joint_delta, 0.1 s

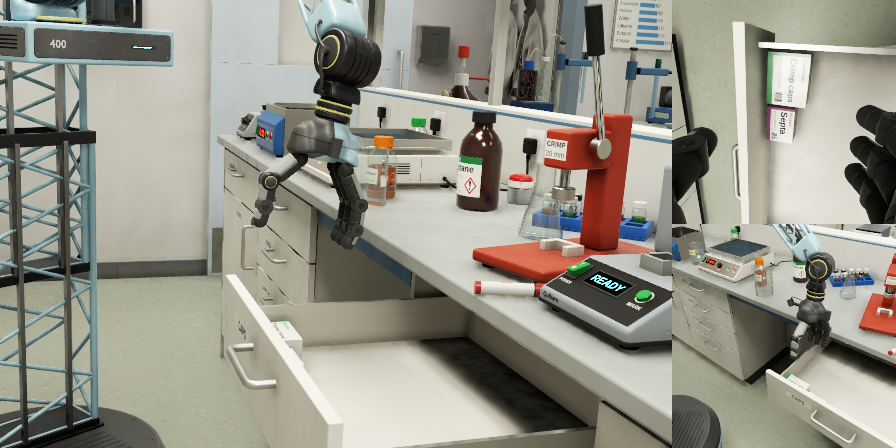R joints -25 67 -32 82 26 47 -70, 796 12 992, -11 -20 -97, 50 84 -23, 123, tips 0 -73 176, 30 72 178, 0 73 178, -30 73 178. Torso joints 767. Camera 1707 -970 1269, -64 74 -20, 75 66 5

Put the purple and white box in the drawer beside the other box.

R500462515546508476483516t500492500i500508500m500508500r500508500
